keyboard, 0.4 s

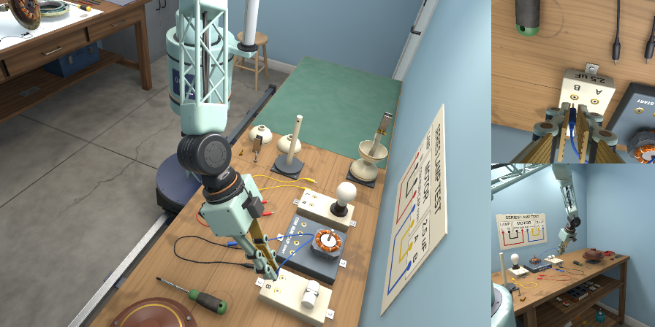R 127 728 453, 50 83 -23, 35 5 93, 11. Base. Camera 840, 6 66 75, 100 -10 0

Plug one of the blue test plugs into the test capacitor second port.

> d11 f15 s4 i1 e2 l2 x11
